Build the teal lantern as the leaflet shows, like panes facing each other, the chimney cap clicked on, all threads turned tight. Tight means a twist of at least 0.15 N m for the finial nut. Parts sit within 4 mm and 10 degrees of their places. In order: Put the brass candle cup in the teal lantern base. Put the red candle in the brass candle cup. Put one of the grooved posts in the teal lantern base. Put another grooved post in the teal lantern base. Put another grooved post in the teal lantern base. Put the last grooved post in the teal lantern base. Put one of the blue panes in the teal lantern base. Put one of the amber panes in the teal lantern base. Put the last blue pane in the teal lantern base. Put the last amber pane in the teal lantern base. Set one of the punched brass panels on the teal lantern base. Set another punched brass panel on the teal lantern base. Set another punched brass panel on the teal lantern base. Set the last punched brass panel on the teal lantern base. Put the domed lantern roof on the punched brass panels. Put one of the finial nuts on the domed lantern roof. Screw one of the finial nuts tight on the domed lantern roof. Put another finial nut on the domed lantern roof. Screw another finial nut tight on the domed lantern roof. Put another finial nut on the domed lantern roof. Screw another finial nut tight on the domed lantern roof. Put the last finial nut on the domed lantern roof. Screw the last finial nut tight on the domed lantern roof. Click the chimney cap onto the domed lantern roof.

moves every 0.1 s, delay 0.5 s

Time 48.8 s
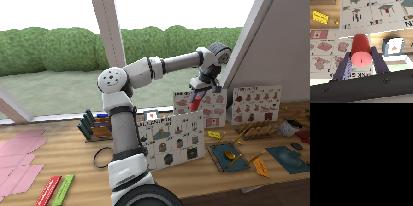C539 R560583353496599514405501469040e476540322 E493539

R550510472501505500500
R550512473500505499500
R549514473500505499500
R548515474500505499500
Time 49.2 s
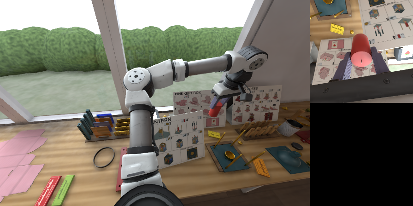C539 R578584343497599514403501475040e490543326 E493539

R544523476500504500500
R536534480500503500500
R522546488
R510553495500501499500
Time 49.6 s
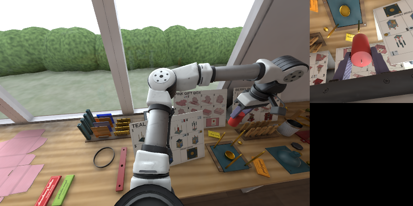C539 R602590330498599514401501483040e514544327 E493539

R502556500
R500557501
R500556501
R500552500
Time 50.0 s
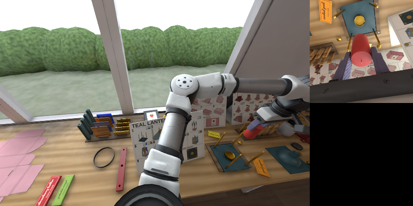C539 R617603322498599514401500488040e528550325 E493539

R500541500
R499529500
R499515500
hold
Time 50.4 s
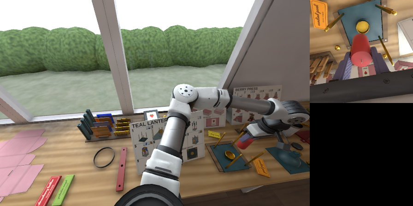C539 R617627322499599514401501488040e529562328 E493539

hold
hold
R498507500500500501500
R495515500500500502500
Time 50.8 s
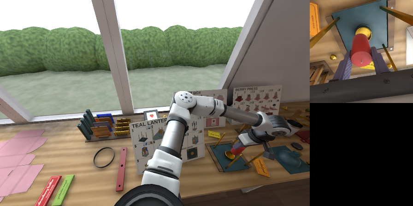C539 R617640322499599514401501488040e530567329 E493539

R495518500
R496515501500500501500
R497512500
R499510500
R500510500
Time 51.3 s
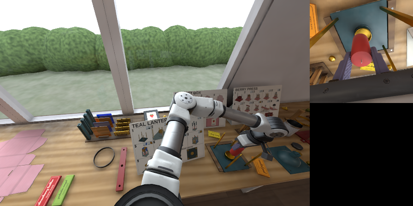C539 R617642322498599514401500488040e530568330 E493539

R500509500
R500505500
hold
R500500500
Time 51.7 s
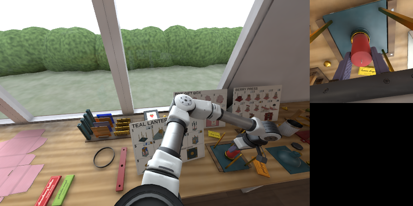C539 R615649322497599514401499488040e530572330 E493539

hold
R500500500500500500514
hold
hold
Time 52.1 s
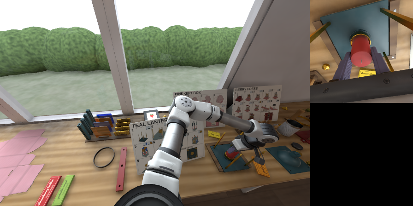C539 R615652322497599514401499488040e530573330 E493539

hold
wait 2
R500488500
R500475500
R500460500
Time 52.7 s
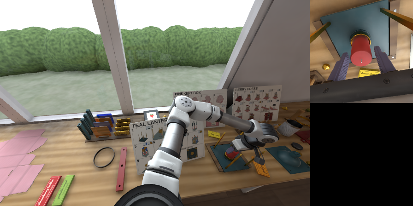C539 R615651322497599514401499488054e530573330 E493539

R500452499
R499445500
R496445501500500500486
R488451503500496500500
R478460506501491500500
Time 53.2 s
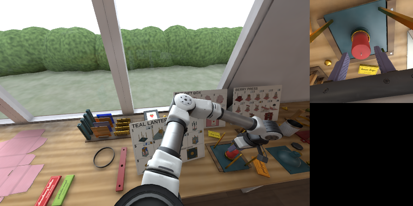C539 R615642322497599514401499488054e529568330 E493539

R467471509502486500500
R458478512502483500500
R454482513502482500500
R453483513502481500500
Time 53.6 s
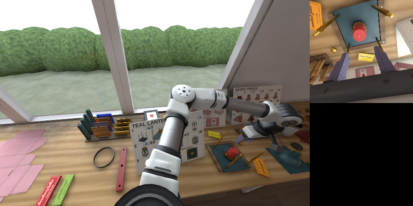C539 R613620323497599514401499486054e526557329 E493539

R452483513503481500500
R452483513503481500500e458498500
R452484513502481500500e459506501
R452486514502481500500e458502497
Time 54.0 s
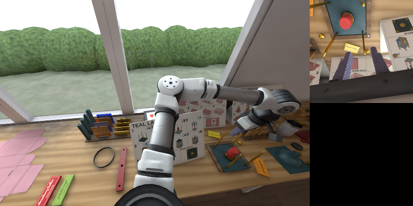C539 R597610327494599516407501464040e511549329 E493539

R451487514503481500500e458494491
R451489513503481500500
R451492513502481499500
R451494514502481498500
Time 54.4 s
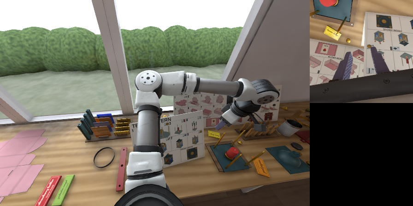C539 R577602332490598518420503440040e493547329 E493539

R450497514503481498500
R450499514503481498500
R450499514503481498500
R449500514503481497500
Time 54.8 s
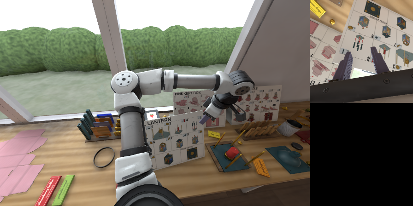C539 R556598337486597519439507421040e475545324 E493539

R449500513503482497500
R450500513503482498500
R450500514503481498500
R450500514503481498500
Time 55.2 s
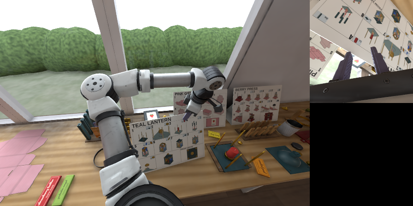C539 R538597342485597519460512409040e461544318 E493539

R449501514503481498500
R449501513503482497500e475509474
R450502513503482497500e476510474
R450504513503482496500e478512475
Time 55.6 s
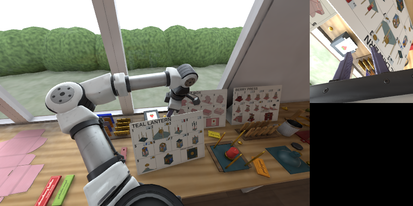C539 R517597348484597519486517402040e444546307 E493539

R450506514503482496500
R450507514503482495500
R451507513504482495500e485505474
R451508513504482494500e487504475
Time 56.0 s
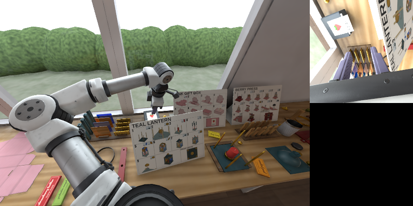C539 R494597354483597519517521404040e430550292 E493539

R451508513503482494500
R451508514503482494500
R451509514503482495500
R451509513504482495500
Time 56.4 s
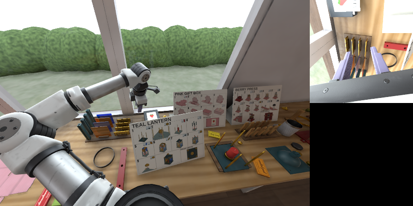C539 R475600359485597518540523411040e424554285 E493539

R451508513504482494500
R451508513504482494500
R451509514503482494500
R451508514503482495500
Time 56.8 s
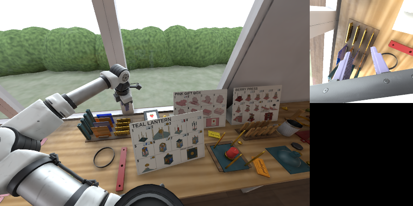C539 R453604365488597519566522428040e418558275 E493539

R452508514503483495500
R452508513504483495500
R451508513504482495500
R451508514504482494500
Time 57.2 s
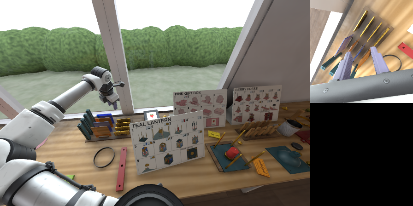C539 R432607370492597521584518449040e416563271 E493539

R451508514503482494500
R451508514503482495500
R452508514504482495500
R456508513504484495500
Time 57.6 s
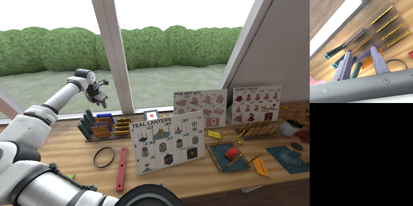C539 R412611376494597524595513473040e415567273 E493539

R467510509503488497500
R480512506501492499500
R491508503
R497503502501499500500
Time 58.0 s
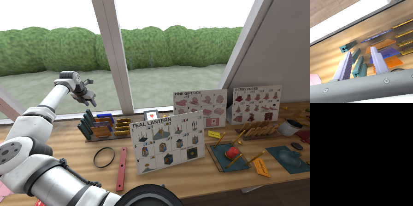C539 R391614382496596527600505499040e418570280 E493539

hold
R500499500500500500500
hold
hold
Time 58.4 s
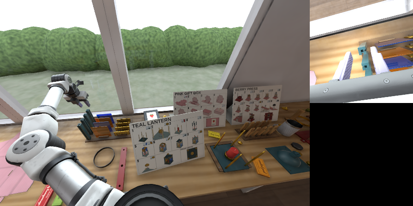C539 R381619384496596528599501512040e420573285 E493539

R500508500500500500496
R500516500
R500522500
R501523501500501500500
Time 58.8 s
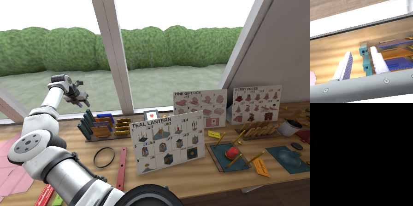C539 R381619384496596528599501512040e420573286 E493539

R501523501
R501522501
R500520501
R500517500
